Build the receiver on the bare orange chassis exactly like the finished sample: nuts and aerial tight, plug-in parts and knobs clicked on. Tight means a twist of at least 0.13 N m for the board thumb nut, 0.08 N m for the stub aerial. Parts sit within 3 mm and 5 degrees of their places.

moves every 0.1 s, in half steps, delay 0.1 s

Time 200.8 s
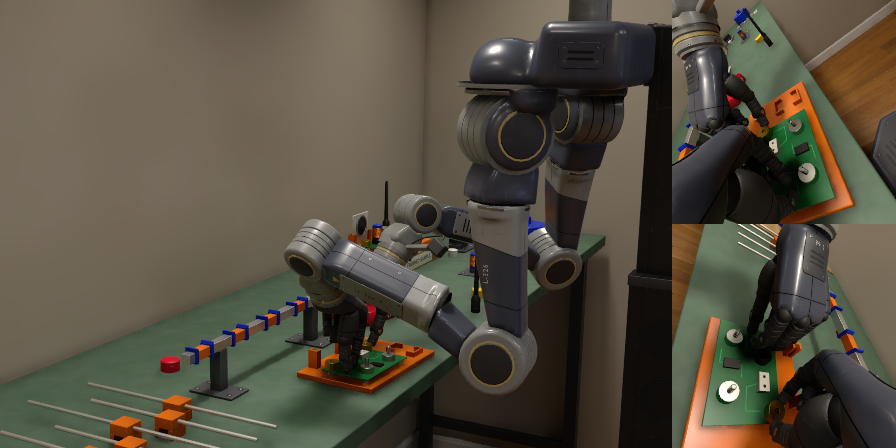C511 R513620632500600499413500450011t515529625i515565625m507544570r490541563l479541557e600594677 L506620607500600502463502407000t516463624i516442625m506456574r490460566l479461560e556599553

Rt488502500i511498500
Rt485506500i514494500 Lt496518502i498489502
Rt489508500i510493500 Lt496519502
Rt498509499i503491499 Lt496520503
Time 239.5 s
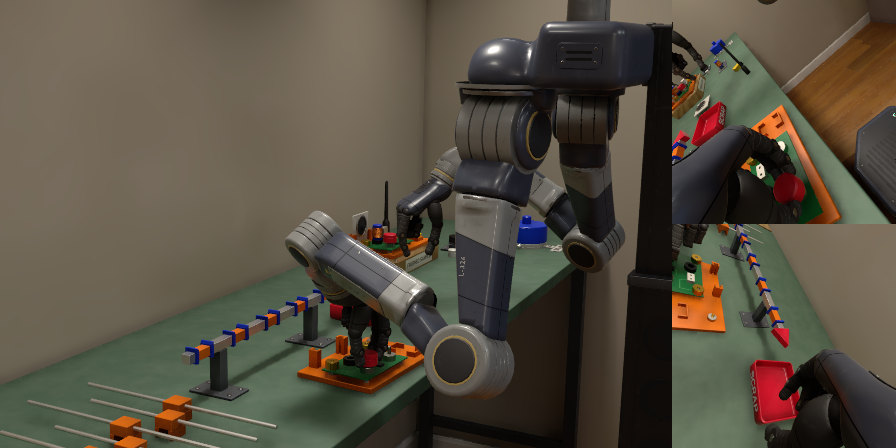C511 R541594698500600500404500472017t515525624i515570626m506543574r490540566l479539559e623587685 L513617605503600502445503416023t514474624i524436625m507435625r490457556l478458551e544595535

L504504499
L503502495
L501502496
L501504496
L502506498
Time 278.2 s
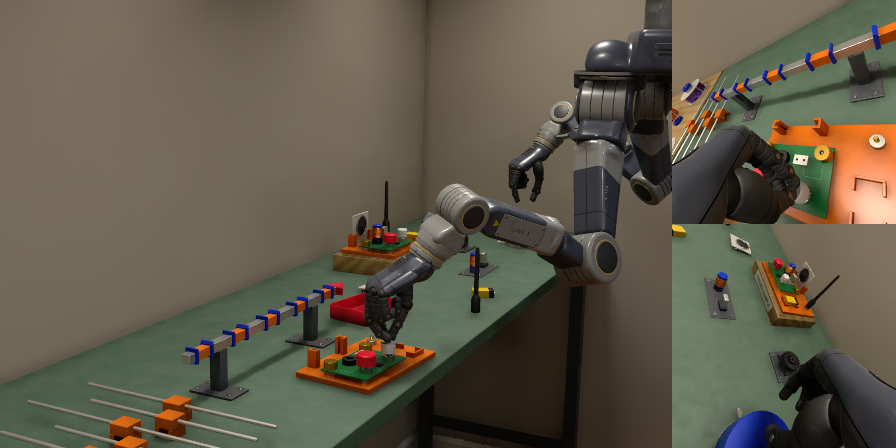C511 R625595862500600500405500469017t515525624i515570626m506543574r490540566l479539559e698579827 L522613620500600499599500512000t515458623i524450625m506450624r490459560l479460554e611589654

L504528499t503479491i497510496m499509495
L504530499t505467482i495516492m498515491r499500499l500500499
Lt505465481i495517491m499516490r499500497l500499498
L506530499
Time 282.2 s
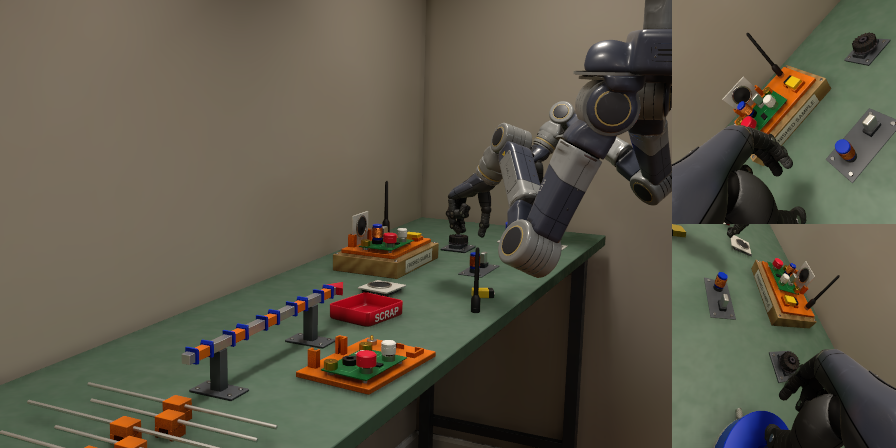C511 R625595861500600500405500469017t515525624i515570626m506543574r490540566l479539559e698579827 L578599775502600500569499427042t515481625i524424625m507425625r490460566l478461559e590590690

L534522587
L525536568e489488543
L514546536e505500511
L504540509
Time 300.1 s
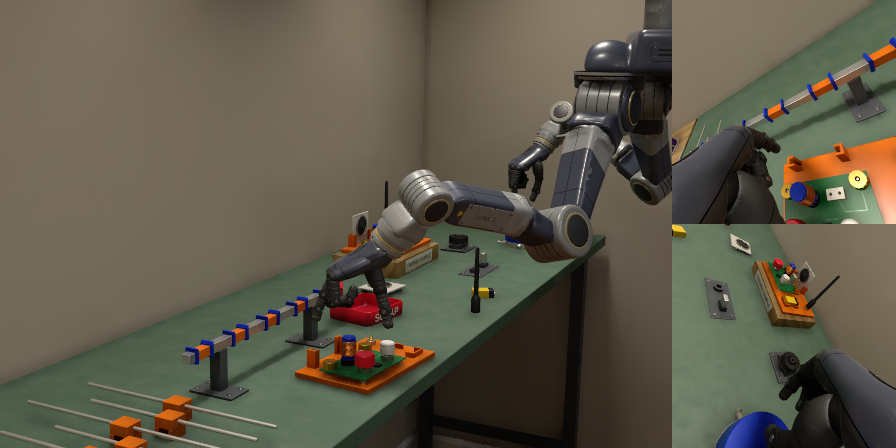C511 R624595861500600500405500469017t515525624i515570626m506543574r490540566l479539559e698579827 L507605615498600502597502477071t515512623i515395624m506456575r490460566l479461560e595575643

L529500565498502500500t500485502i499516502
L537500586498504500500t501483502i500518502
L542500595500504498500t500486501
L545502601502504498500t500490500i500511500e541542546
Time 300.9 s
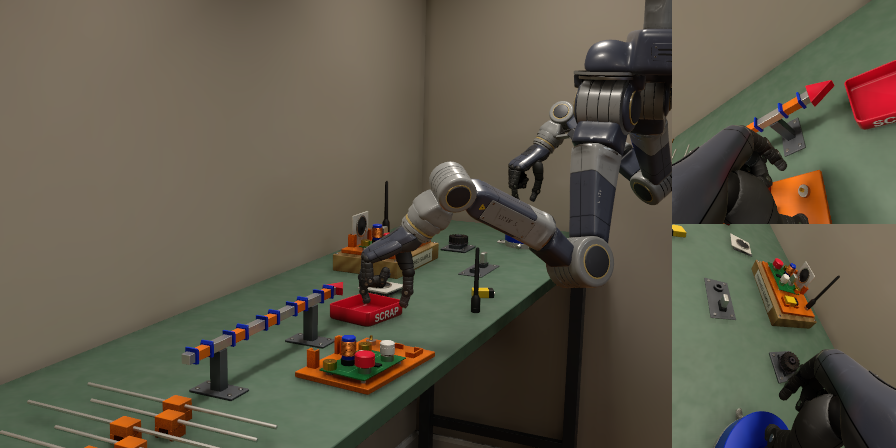C511 R625595861500600500405500469017t515525624i515570626m506543574r490540566l479539559e698579827 L524606654498600501596502472029t515485625i515425626m506457575r490460566l479461560e612593664

L545502601502506498500t500491500i500506500
L544502599502506500500t500497499i500507499m500500499
L544502599t502480495i503525493m500500497r500500498l500499498
L542502599500504500500t500496499i500505499m500500499r500501500l500499500
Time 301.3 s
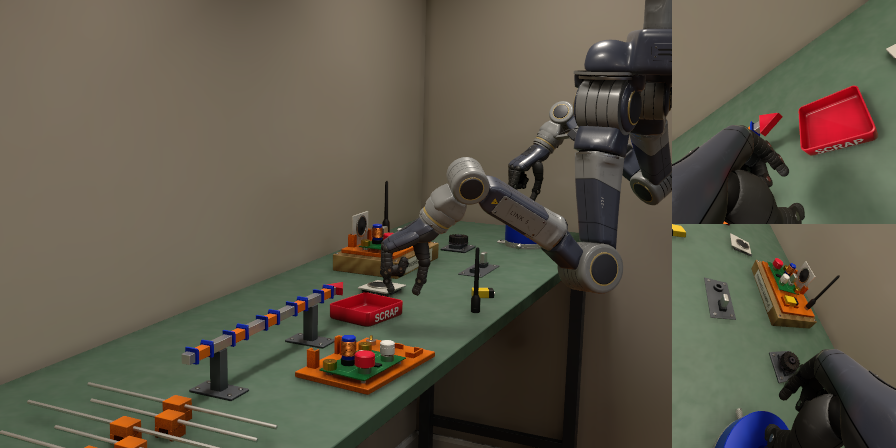C511 R624595861500600500405500469017t515525624i515570626m506543574r490540566l479539559e698579827 L534606677499600501595501469014t515475624i516436624m506457573r490460566l479461559e621598677

L542502599500506498500t501481495i502515495m500500499r500500498l500500499
L544502597500506498500t499507502i498487503m500500502r500500501l500501501
L544502597
L542502599500504500500
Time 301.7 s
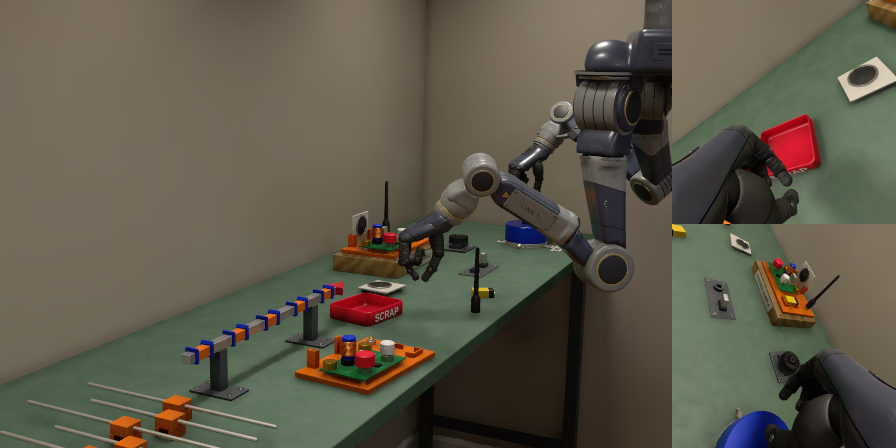C511 R625595861500600500405500469017t515525624i515570626m506543574r490540566l479539559e698579827 L544607699499600500594501466008t515470623i515437624m506457574r490460565l479461559e631599688

L542502599500506500500
L544504597502506500500
L544504597502504500500e534494515
L544502597500504500500e522496505
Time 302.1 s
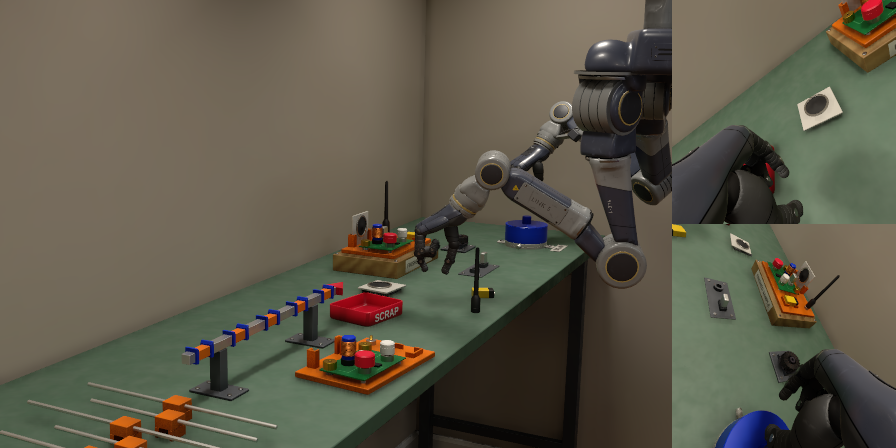C511 R625595861500600500405500469017t515525624i515570626m506543574r490540566l479539559e698579827 L553607721499600500593501462015t515475624i515432625m506457574r490460566l478461560e640598693

L542502597500504500500e504500489
L542502599502506500500e478504474
L542502599e439508456
L542502595500504498500e384506438
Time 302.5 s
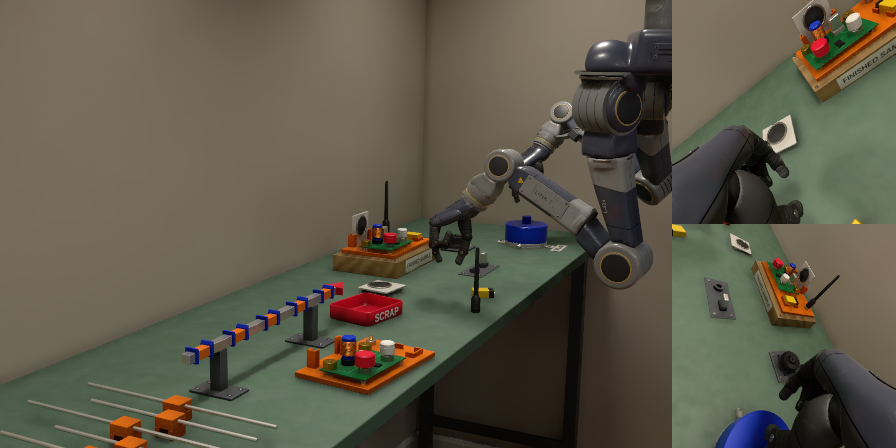C511 R625595861500600500405500469017t515525624i515570626m506543574r490540566l479539559e698579827 L563608744499600500591501459016t515475624i515432625m506457574r490460566l478461560e635599687

L541504591500504498500e343494447
L541504591502504500500e343480486
L542502597502504500500e370472531
L545500601502504498500e406472566
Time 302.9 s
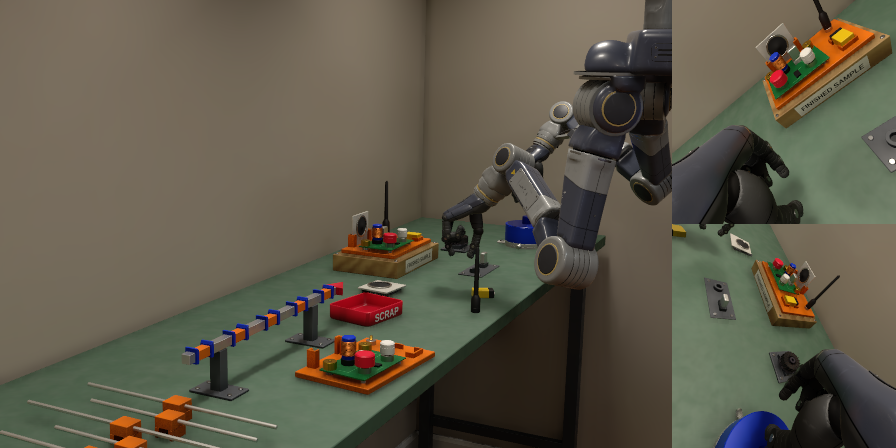C511 R624595861500600500405500469017t515525624i515570626m506543574r490540566l479539559e698579827 L572609764499600499590500456016t515475624i515432625m506457574r490460566l478461560e602595684

L547500600502504498500
L547500600502506500500
L544500599502506500500
L544502597
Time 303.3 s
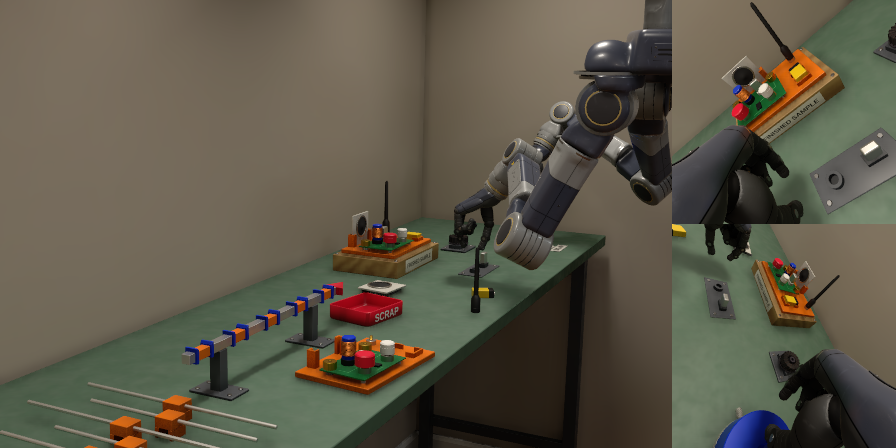C511 R625595862500600500405500469017t515525624i515570626m506543574r490540566l479539559e698579827 L581609787500600499588500453016t515475624i515432625m506457574r490460566l478461560e590588703

L543504593
L536512572
L525518548e501482541
L511512524
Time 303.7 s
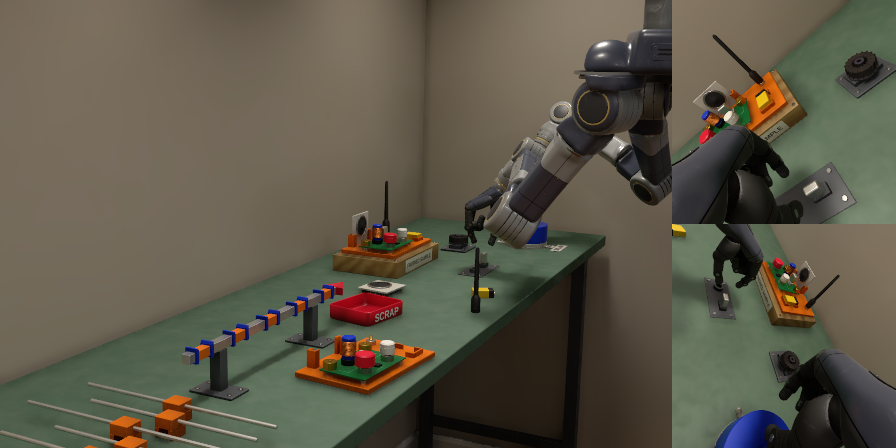C511 R625595862500600500405500469017t515525624i515570626m506543574r490540566l479539559e698579827 L589612804500600499588500453016t515475624i515432625m506457574r490460566l478461560e590582719

hold
L501500496
hold
hold
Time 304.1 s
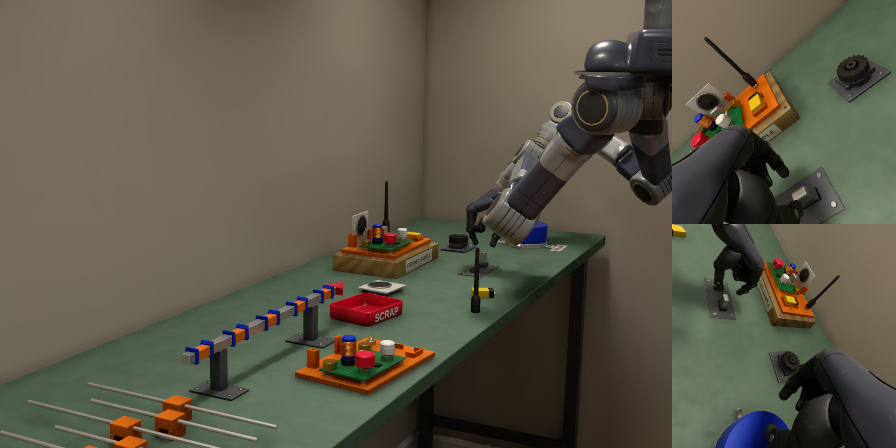C511 R625595861500600500405500469017t515525624i515570626m506543574r490540566l479539559e698579827 L590612805500600500588500453016t515475624i515432625m506457574r490460566l478461560e590582719

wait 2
L499498496
hold
L501500496
L501500496
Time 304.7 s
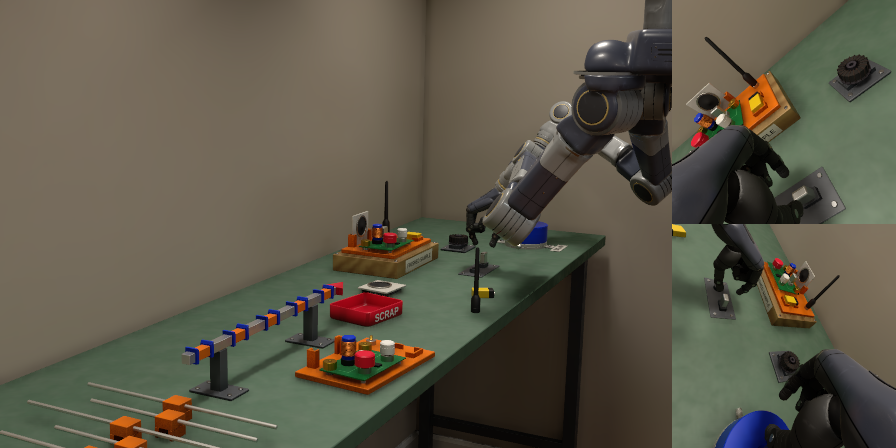C511 R625595861500600500405500469017t515525624i515570626m506543574r490540566l479539559e698579827 L589612805500600500588500453016t515475624i515432625m506457574r490460566l478461560e590582719

hold
L502506498
L502520498
L503530497
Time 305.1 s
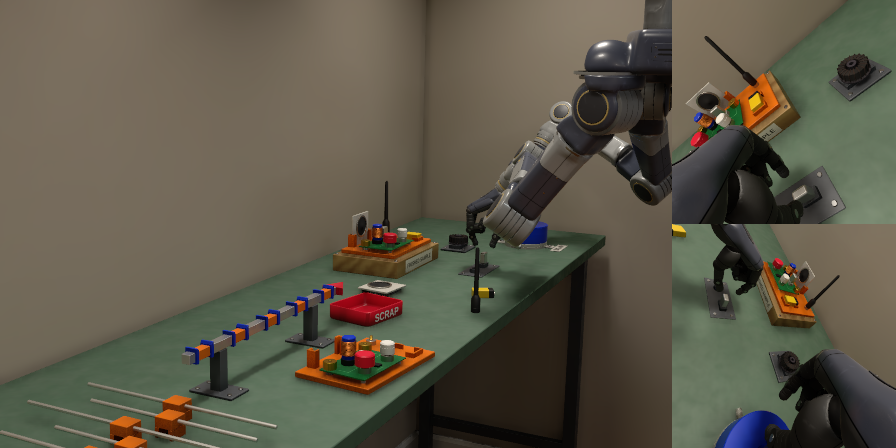C511 R625595861500600500405500469017t515525624i515570626m506543574r490540566l479539559e698579827 L589614804500600500588500453016t515475624i515432625m506457574r490460566l478461560e590583718

L503532495
L503524497
L502510498
hold
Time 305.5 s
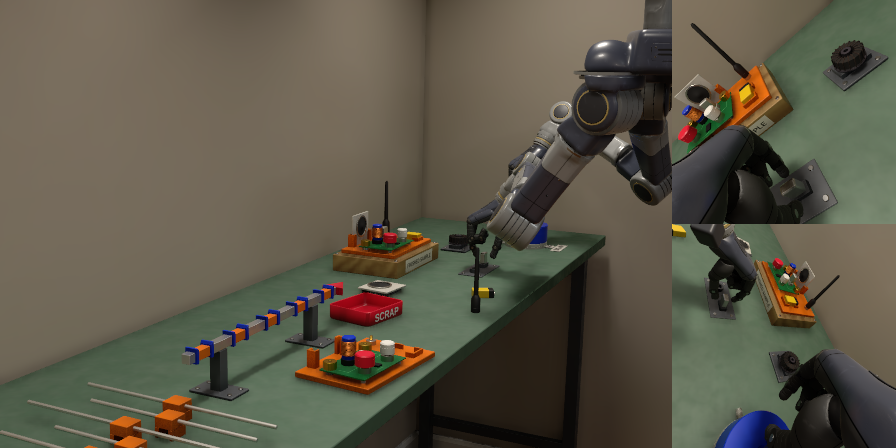C511 R625595861500600500405500469017t515525624i515570626m506543574r490540566l479539559e698579827 L590620804500600500588500453016t515475624i515432625m506457574r490460566l478461560e592584717

hold
Lt500495500i500504500
hold
Lt500495500
Lt500496500i500504500
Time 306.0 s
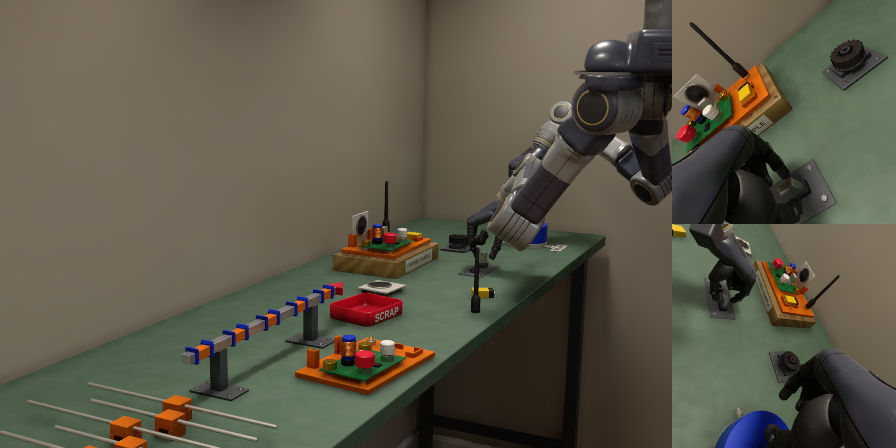C511 R625595861500600500405500469017t515525624i515570626m506543574r490540566l479539559e698579827 L590620804500600500588500453010t515471624i515435625m506457574r490460566l478461560e592584717

Lt500496500i500504500
Lt500496500i500504500
Lt500496500i501504500
Lt500496500i501504500
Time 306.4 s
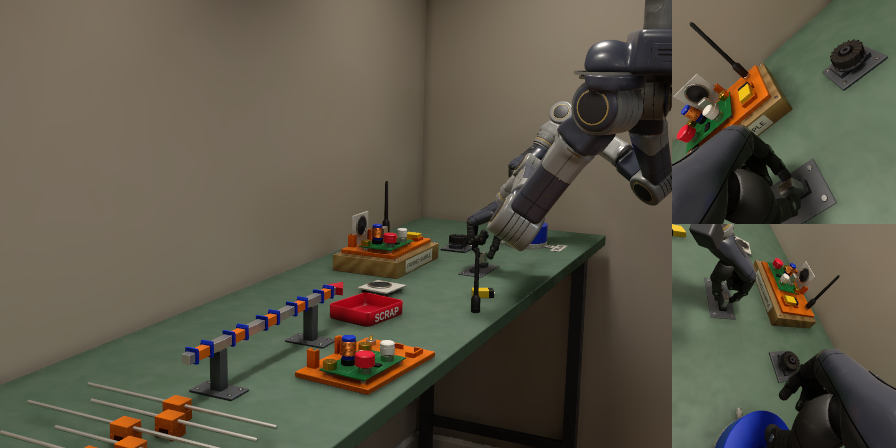C511 R625595861500600500405500469017t515525624i515570626m506543574r490540566l479539559e698579827 L590620804500600500588500453004t515466624i515439625m506457574r490460566l478461560e592584717

Lt500496500i501504500
Lt500497499i500503499
Lt501491497i501509497m500500498r500500498l500499498
Lt501485494i502514494m500500497r500500497l501500497
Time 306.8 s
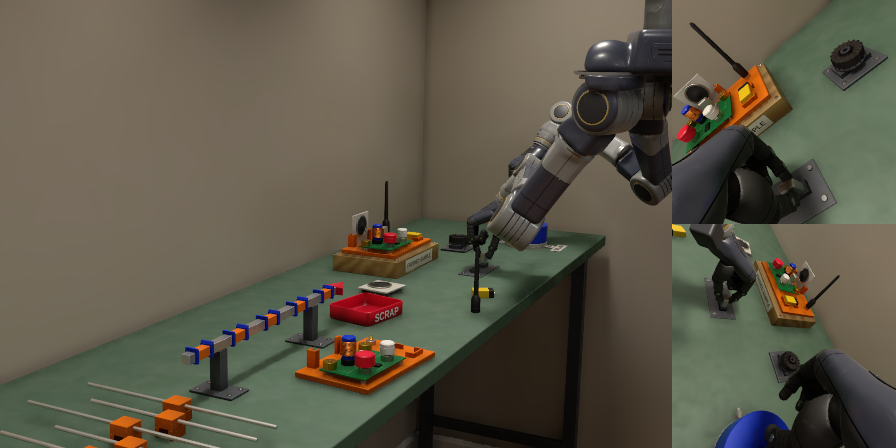C511 R625595861500600500405500469017t515525624i515570626m506543574r490540566l479539559e698579827 L590620804500600500588500453001t515465625i516441626m506457574r490460566l478461560e592584717

Lt502484494i503516494l501499497
Lt502484494i503516494m500500497r500500497l501499497
Lm500500497r500500497
Lm500500497l500500498
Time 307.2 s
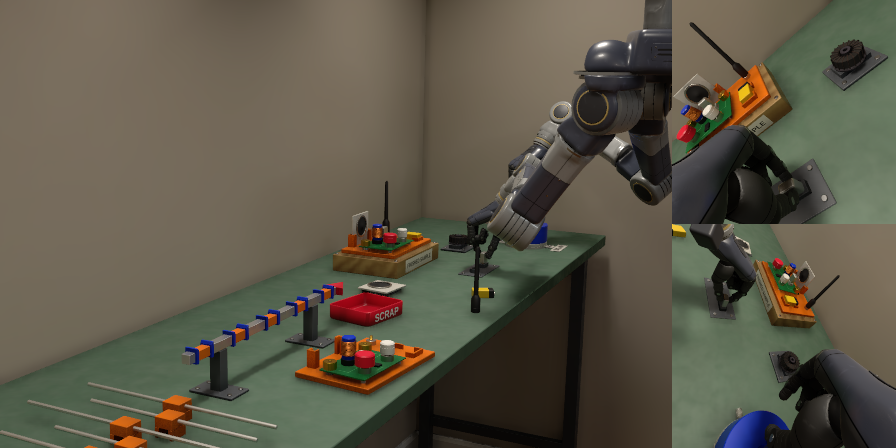C511 R625595861500600500405500469017t515525624i515570626m506543574r490540566l479539559e698579827 L590620804500600500588500453000t515463624i517442625m506456571r490460562l479460556e592584717

Lm500500497r500500497l500500498
L502494498
L502484498m500500497r500499497l500499498
L502472498
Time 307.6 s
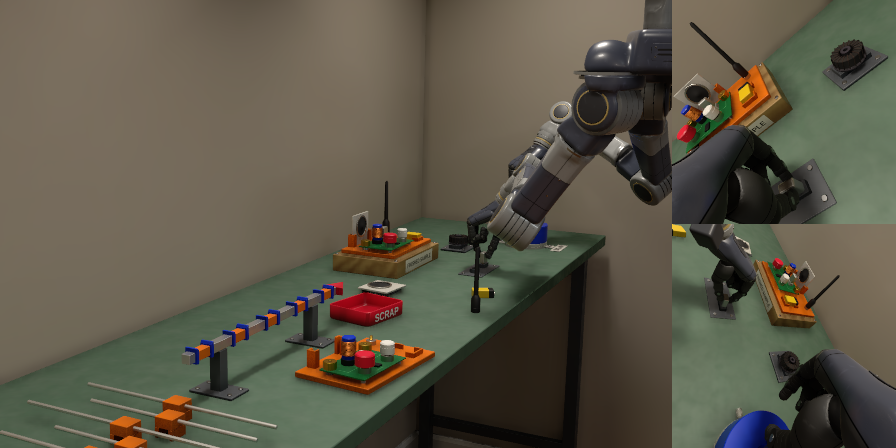C511 R625595861500600500405500469017t515525624i515570626m506543574r490540566l479539559e698579827 L590619804500600500588500453000t515463624i517442625m506456568r490460559l479460553e591584717

L502468498m500500497l500499498
L501472496m500500497r499499498
hold
L500496498
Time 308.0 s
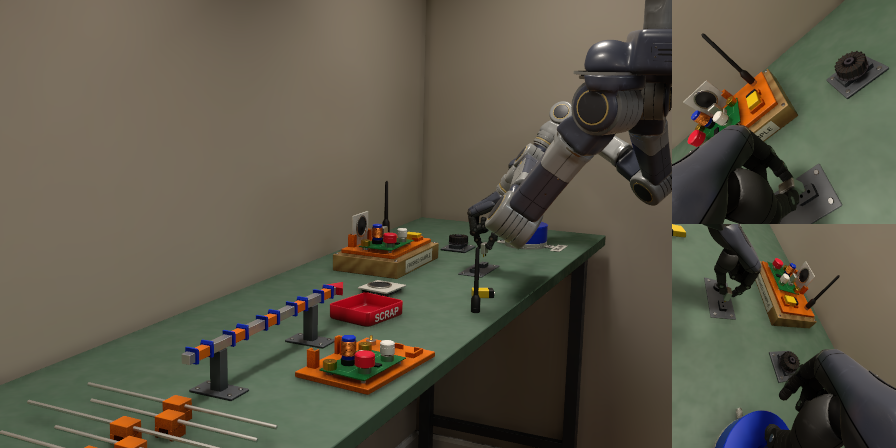C511 R625595861500600500405500469017t515525624i515570626m506543574r490540566l479539559e698579827 L590613804500600500588500452000t515463624i517442625m506456564r490459557l478459551e591583718

Lm500499499r500498499l500499499
hold
L494498483
L482498455
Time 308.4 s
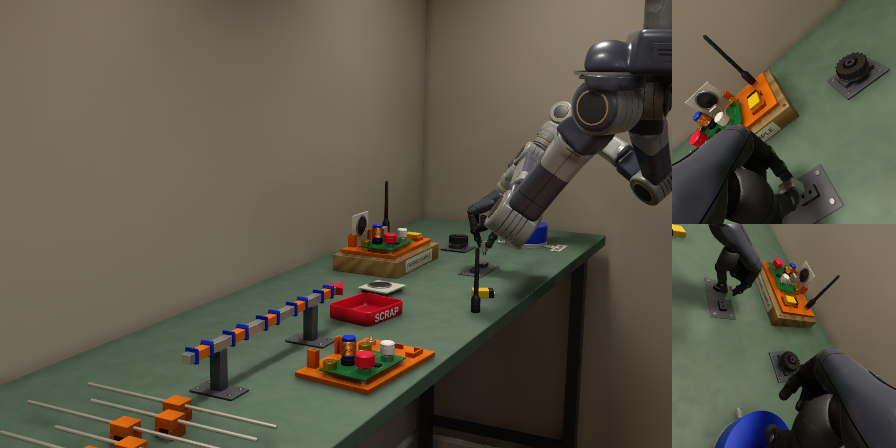C511 R625595861500600500405500469017t515525624i515570626m506543574r490540566l479539559e698579827 L590613804500600500588500452000t515463624i517442625m506455563r490457555l478458551e591583717

L472498428e497526433
L464498412e506530415
L462498402500502502500e522534407
L461496400
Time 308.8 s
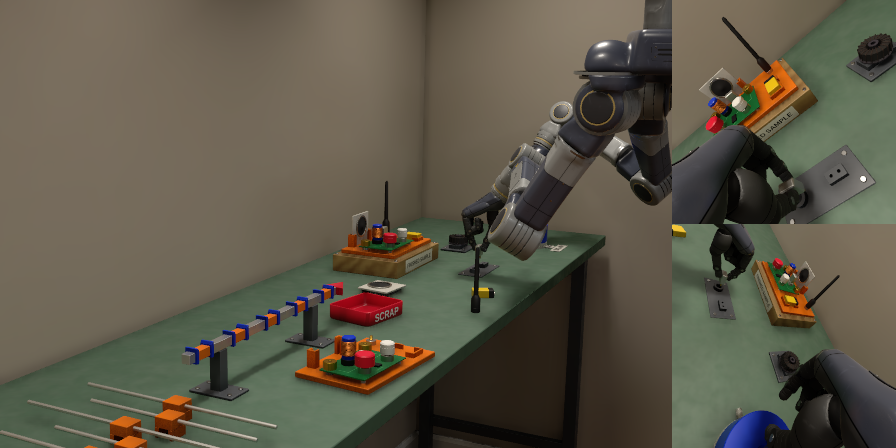C511 R624595861500600500405500469017t515525624i515570626m506543574r490540566l479539559e698579827 L583613788500600500588500452000t515463624i517442625m506455563r490457555l478458550e593590699

L460496402
L460498400
L460498402
L460496402e659522485
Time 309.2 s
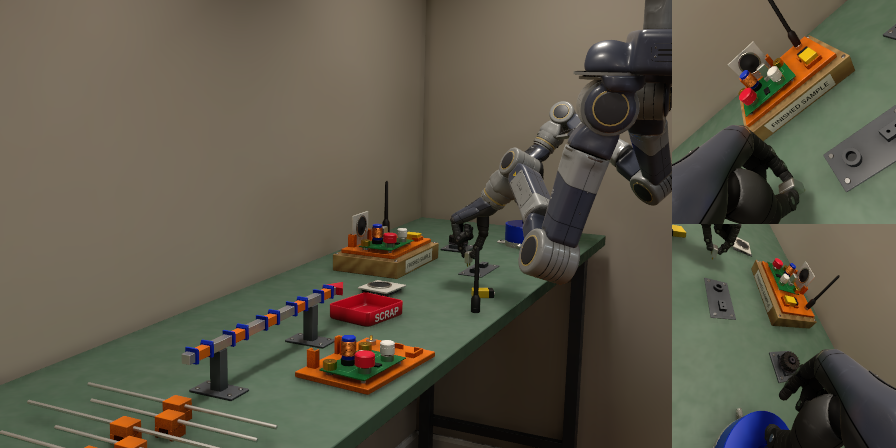C511 R625595861500600500405500469017t515525624i515570626m506543574r490540566l479539559e698579827 L574612767500600501587501451000t515463624i517442625m506455563r490457555l478458550e612598683

L460496400
L459498398
L459498398
L459500398498502502500
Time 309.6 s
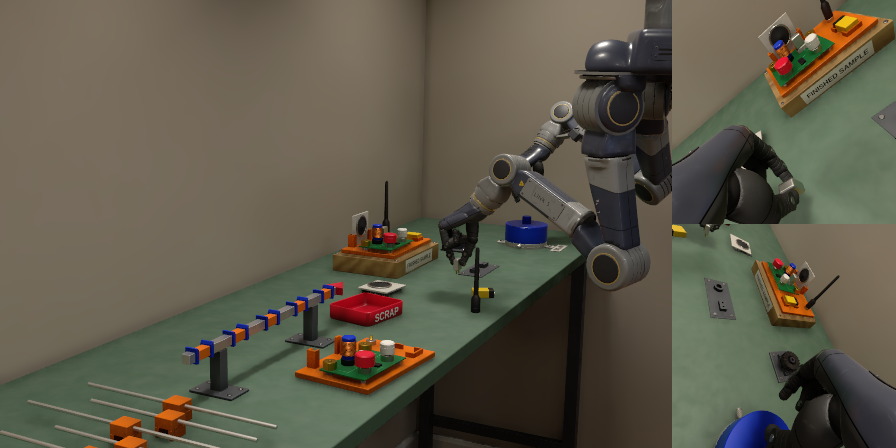C511 R625595861500600500405500469017t515525624i515570626m506543574r490540566l479539559e698579827 L565611746500600501588501452000t515463624i517442625m506455563r490457555l478458550e641597689

L460500400t503485495
L461498400
L460496400
L460496402
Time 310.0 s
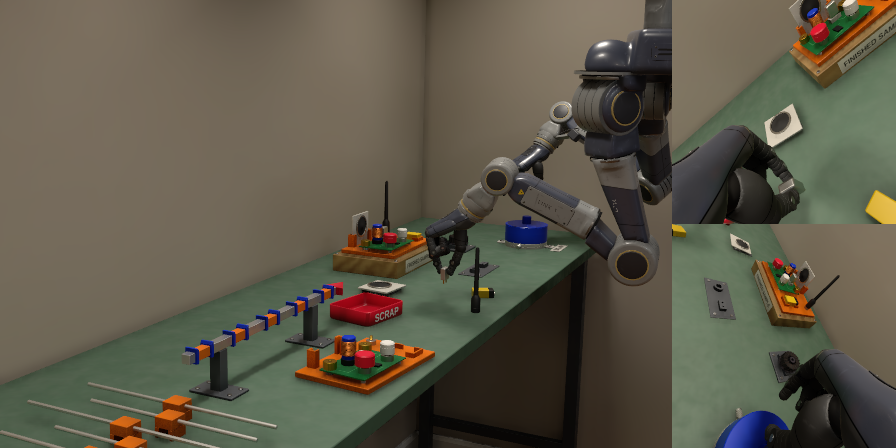C511 R625595861500600500405500469017t515525624i515570626m506543574r490540566l479539559e698579827 L555611724499600501587501451000t516463624i517442625m506455563r490457555l478458550e642597693

L460498402
L460498402
L462496402500500502500
L461496400
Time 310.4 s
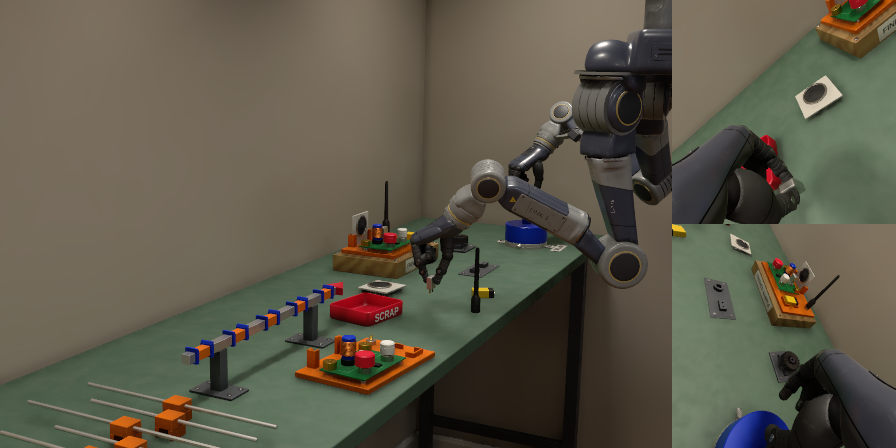C511 R625595861500600500405500469017t515525624i515570626m506543574r490540566l479539559e698579827 L546611703498600501587502451000t516463624i517442625m506455563r490457555l478458550e633599690

L460498400
L460498402
L460496402500502500500e447494446
L462496402e450490441
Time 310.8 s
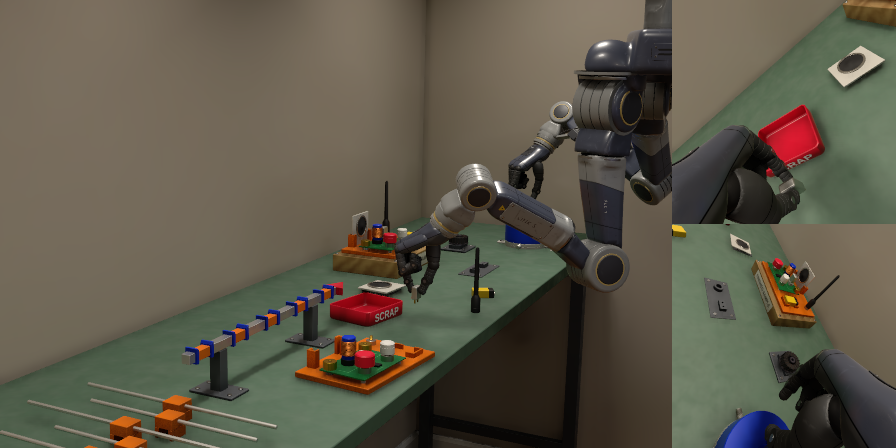C511 R625595861500600500405500469017t515525624i515570626m506543574r490540566l479539559e698579827 L537610681498600501587502451000t516463624i517442625m506455563r490457555l478458550e620598681

L461498400e453486443
L460496404500500502500
L460496402
L462496404
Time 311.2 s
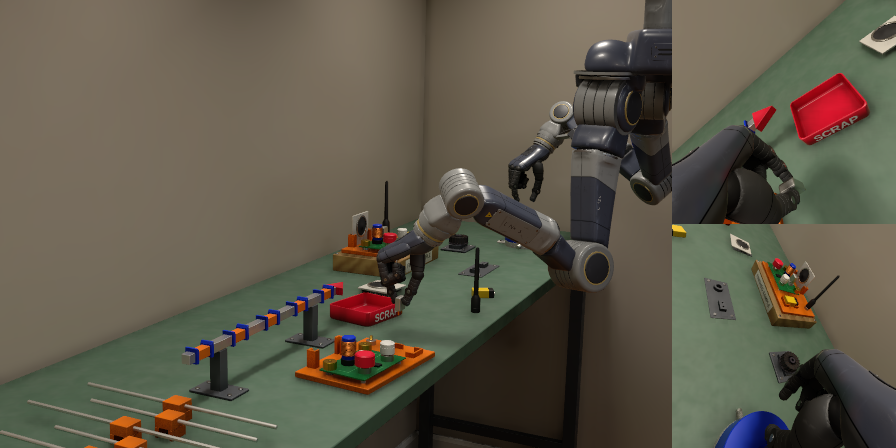C511 R625595861500600500405500469017t515525624i515570626m506543574r490540566l479539559e698579827 L528609660498600502587503450000t516463624i517442625m506455563r490457555l478458550e610594668

L462496404
L462496402
L460498404
L461500406
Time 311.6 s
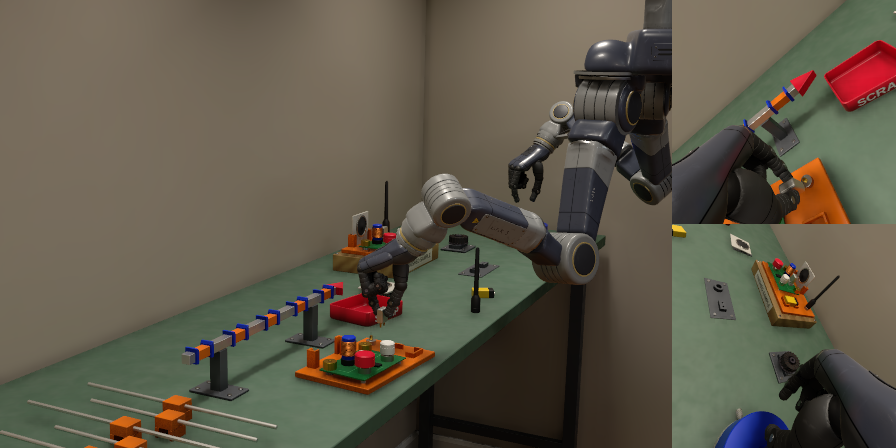C511 R624595861500600500405500469017t515525624i515570626m506543574r490540566l479539559e698579827 L519609638498600502587503450000t516463624i517442625m506455563r490457555l478458550e600586656

L468506419
L479516441500500502500
L488520466
L497510486
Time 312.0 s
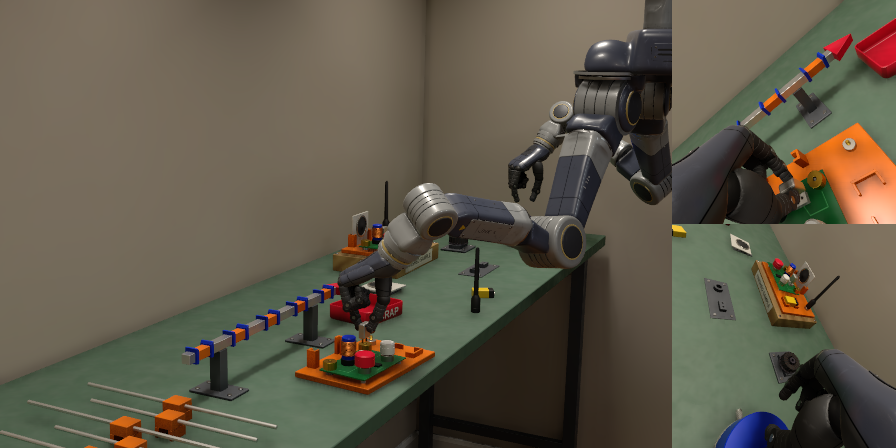C511 R624595861500600500405500469017t515525624i515570626m506543574r490540566l479539559e698579827 L512612623497600502587504450000t516463624i517442625m506455563r490457555l478458550e593579649

L502502498498500500500
hold
hold
hold
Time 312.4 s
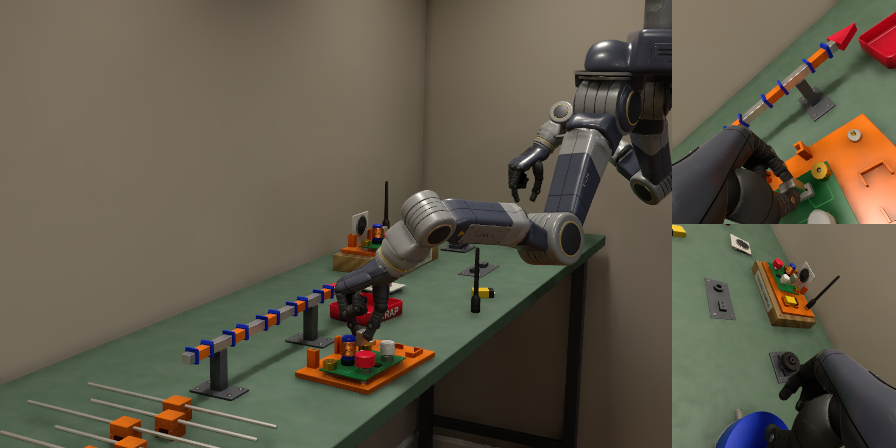C511 R624595861500600500405500469017t515525624i515570626m506543574r490540566l479539559e698579827 L511612622497600502586503450000t516463624i517442625m506455563r490457555l478458550e593579649

hold
L502498502
hold
L502498502
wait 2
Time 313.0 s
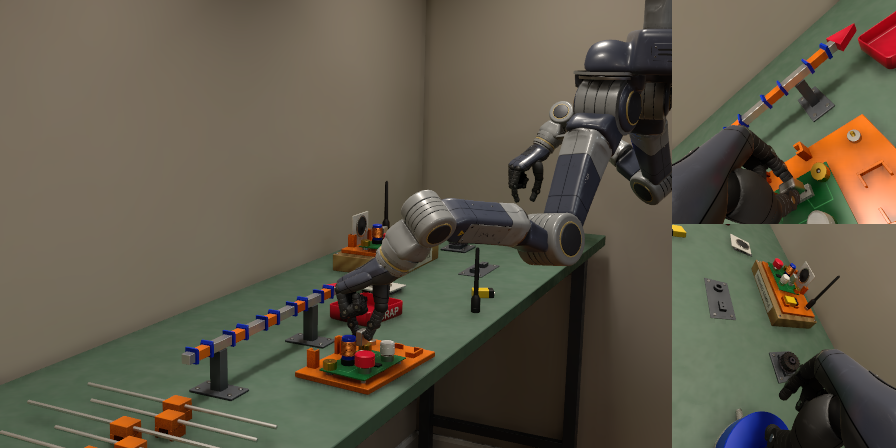C511 R624595861500600500405500469017t515525624i515570626m506543574r490540566l479539559e698579827 L512612622497600502586503450000t516463624i517442625m506455563r490457555l478458550e594579649

hold
L500500500498502500500
L498500500
L500502500498502498500
L502504500
L502508500
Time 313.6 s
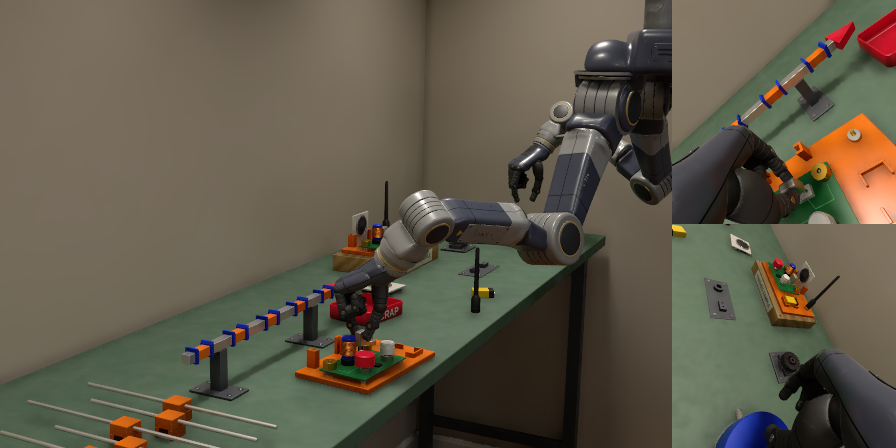C511 R624595861500600500405500469017t515525624i515570626m506543574r490540566l479539559e698579827 L511613622498600500586502449000t516463624i517442625m506455563r490457555l478458550e593578649

L502510500
L502510500
L502510502
L502508502
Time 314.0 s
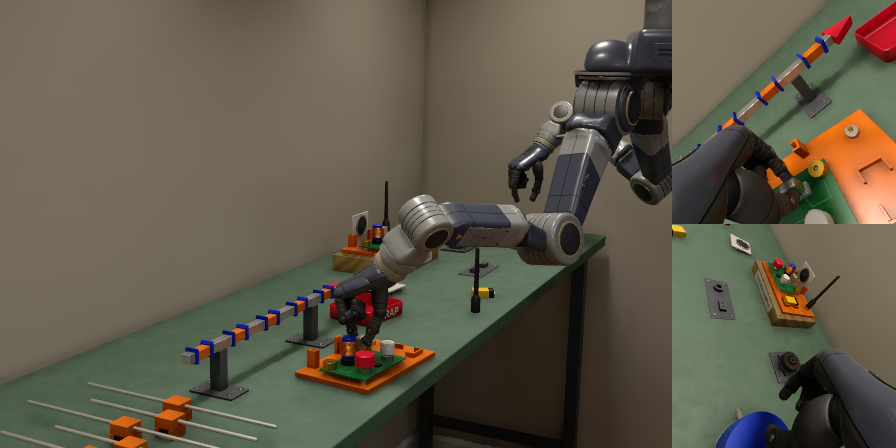C511 R624595861500600500405500469017t515525624i515570626m506543574r490540566l479539559e698579827 L511615622498600500586502449000t516463624i517442625m506455563r490457555l478458550e593579649

hold
hold
hold
L502508500t505475489i504525488m500500501r500500501l501501501
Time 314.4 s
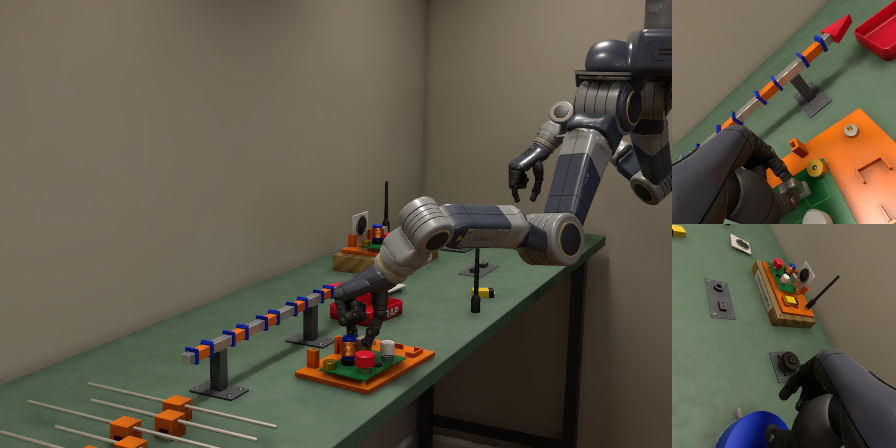C511 R625595861500600500405500469017t515525624i515570626m506543574r490540566l479539559e698579827 L511615622497600500586502449000t516463624i517442625m506455563r490457555l478458550e593579649

L502512500t506465482i506534481
L502518500t506465481i507534480
L502520500
L502522500m500500499r500500499
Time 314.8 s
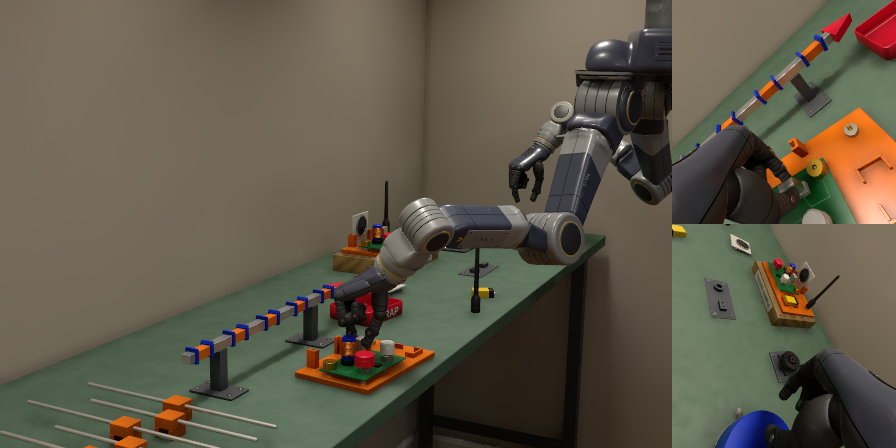C511 R625595861500600500405500469017t515525624i515570626m506543574r490540566l479539559e698579827 L511616622497600500586503449000t517462623i516442625m506455563r490457556l479459551e593579649

L502524500
hold
L502524502t503465481
hold
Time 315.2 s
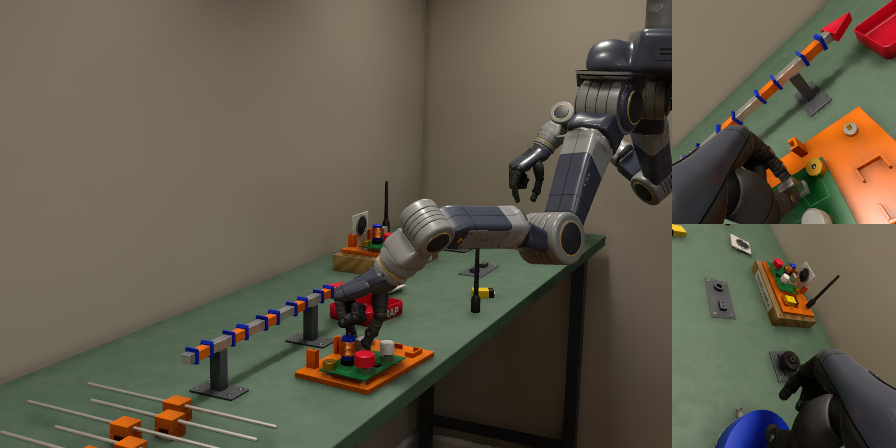C511 R625595861500600500405500469017t515525624i515570626m506543574r490540566l479539559e698579827 L511616622496600500586503449000t516462623i516442625m506455562r490457556l479459551e593579649

hold
L497502497500500500500t502481492i504519492
Lt501500500i500501500
Lt500501500i499499500
Lt498502500i497497500
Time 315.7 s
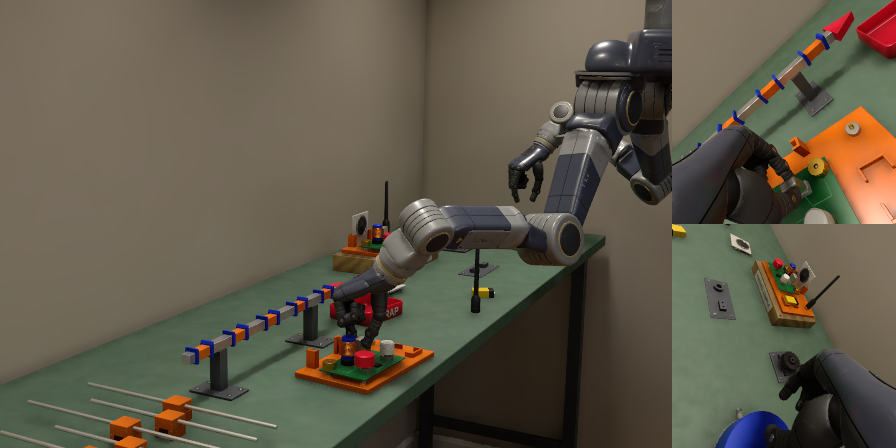C511 R624595861500600500405500469017t515525624i515570626m506543574r490540566l479539559e698579827 L510616621496600500586503449002t518465624i517441625m506455562r490457556l479459551e593579649

Lt499502499i499496499
L502500500t499506500i499494500m500500502r500501502l500501502
Lt499506500i499496500m500501507r500503503l501503503
Lt498505501i499497501m500501505r500502506l500502505
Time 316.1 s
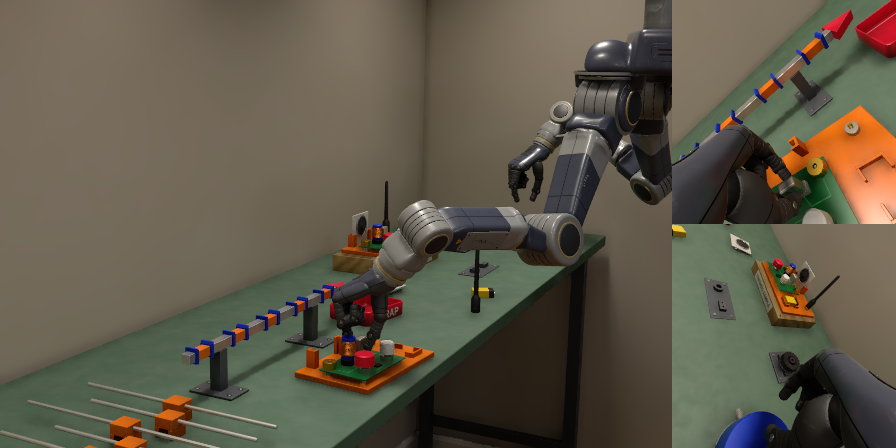C511 R624594861500600500405500469017t515525624i515570626m506543574r490540566l479539559e698579827 L510617622497600500586503449009t516470624i516436625m506456565r490458558l479460553e593579649

L504494501m500502505r500501504
L505486503502500498500t499500500m500500505l500500503
L504474501r500500502
L502460500m500499504r500500502l501500502
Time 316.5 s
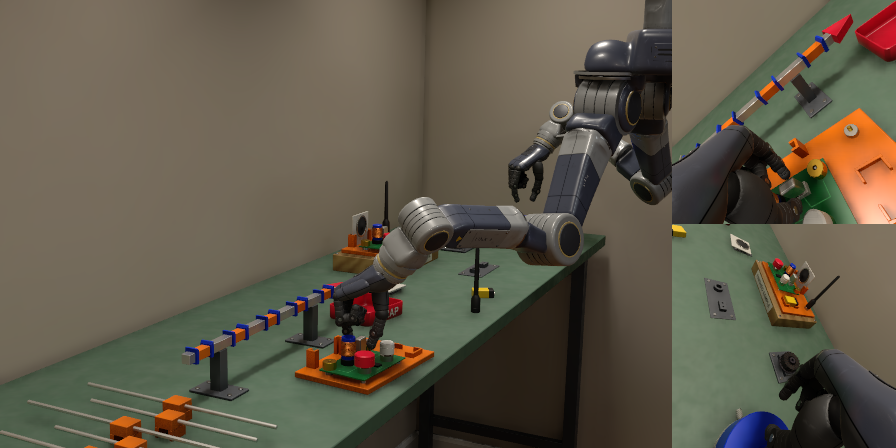C511 R624594861500600500405500469017t515525624i515570626m506543574r490540566l479539559e698579827 L511614622498600500586502449011t515472624i515434626m507457571r490459562l478461557e593578649

L504464499
L502480500m500500502r500500502l500500502
Lr500500502
hold
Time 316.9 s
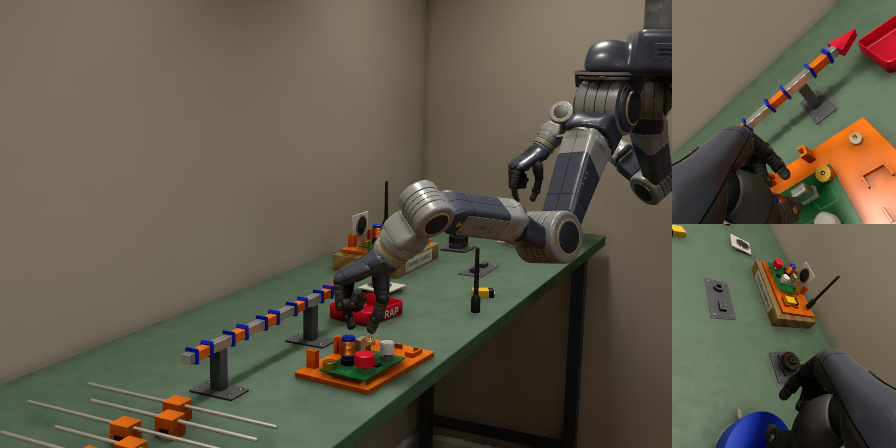C511 R624595861500600500405500469017t515525624i515570626m506543574r490540566l479539559e698579827 L511609622498600500586502449011t515471624i515435626m507457574r490459565l478461559e592578648

L502500500r500500502
L506486507t500509501i500491500
L512464518t500511501i500489500
L525456540500502500500t500510500
L541462565500504500500
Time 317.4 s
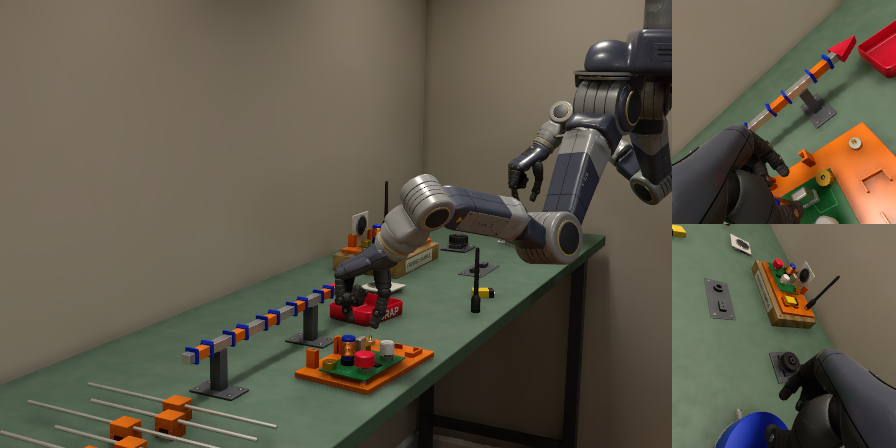C511 R624594861500600500405500469017t515525624i515570626m506543574r490540566l479539559e698579827 L512604625497600500586502449023t515479625i515426626m507457574r490459566l478461559e594580650

L551472583500510500500
L555480590500520500500
L555486592500528498500
L555488592502530498500
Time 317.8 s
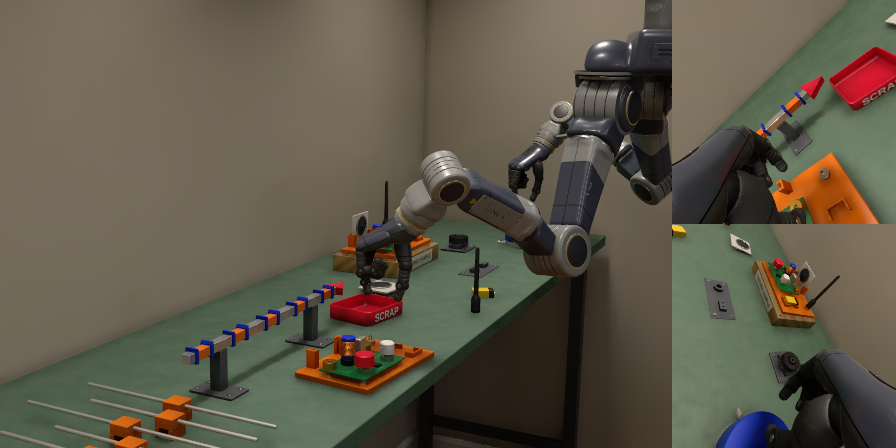C511 R625595861500600500405500469017t515525624i515570626m506543574r490540566l479539559e698579827 L523598643497600500580502440027t515482624i515424626m507457574r490459566l478461559e600587658

L555488592502530498500e526520527
L555486590502530498500e524518525
L555486590502530500500e521518528
L555488592502530500500
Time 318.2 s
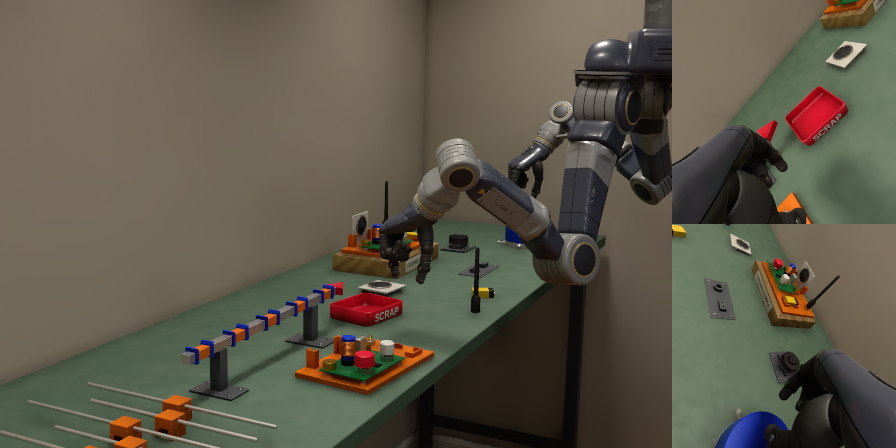C511 R624595861500600500405500469017t515525624i515570626m506543574r490540566l479539559e698579827 L535596663498600500564501424027t515482624i515424626m507457574r490459566l478461559e606592664

L555488592500530498500
L555486590500530498500
L555486590502530498500e518506508
L553486591502530498500e521502493
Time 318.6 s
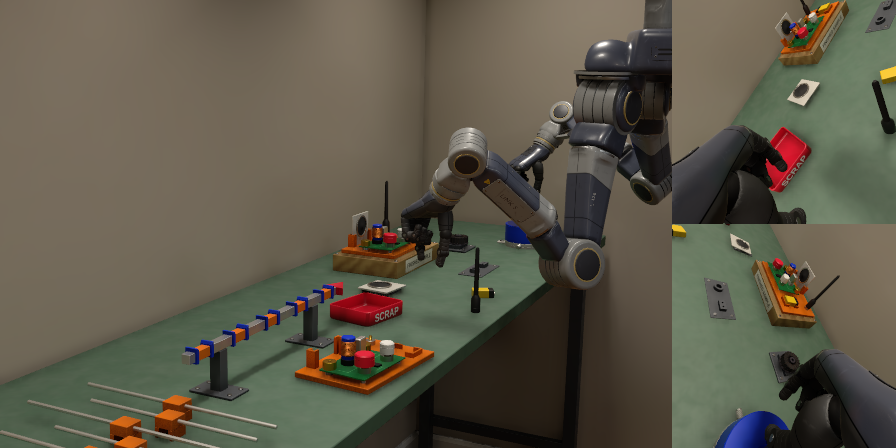C511 R625595861500600500405500469017t515525624i515570626m506543574r490540566l479539559e698579827 L547593683498600500546501411027t515482624i515424626m507457574r490459566l478461559e610595669

L552486589502530498500e515502495
L554486588502528500500e506502501
L555488590500528500500e499500496
L553486591500530498500e490494484
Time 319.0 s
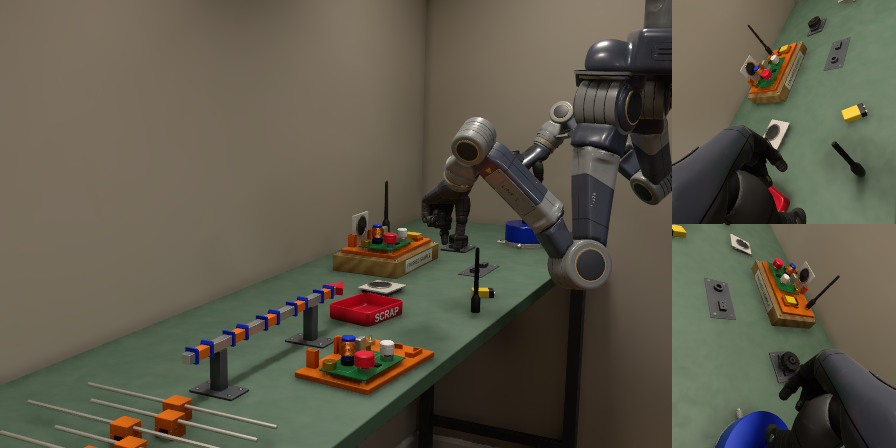C511 R625595861500600500405500469017t515525624i515570626m506543574r490540566l479539559e698579827 L559590704499600500525500403027t515482624i515424626m507457574r490459566l478461559e612595669

L552486589502530498500e480486474
L552486589502528500500e469486482
L552496589502524500500e472496504
L552512587502518500500
